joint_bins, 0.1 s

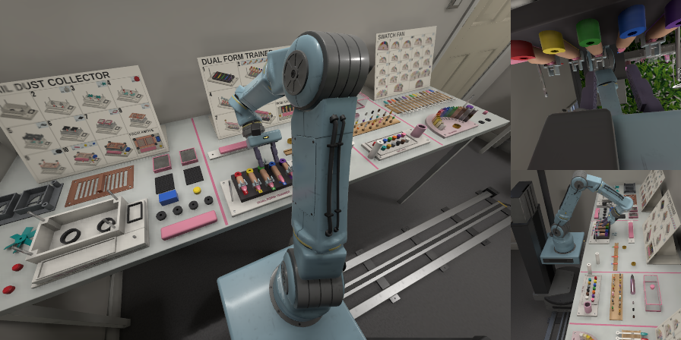R joints 20 23 22 108 -48 125 -37, 371 -19 87, -77 2 -64, -2 -100 -1, 40. Torso joints 296. Base. Camera 13 154 502, 61 -26 -75, -38 -92 0

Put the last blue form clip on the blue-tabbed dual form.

130 121 127 130 144 96 141 142 128 128 128 128
